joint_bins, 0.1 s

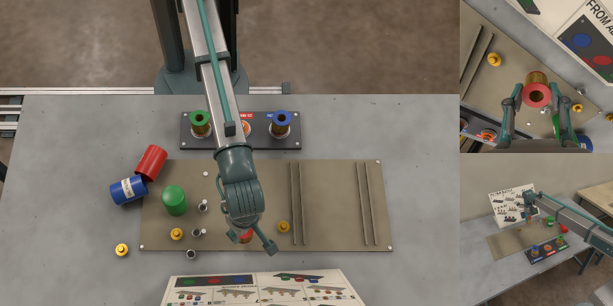R joints -12 88 191 186 0 -88 -28, 868 179 79, 0 0 -100, 64 -77 0, 48. Torso joints 698. Base. Camera 1167 167 1167, -42 -2 -91, 0 100 -2

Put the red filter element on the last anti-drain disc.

127 129 119 119 128 127 129 110 128 128 128 128
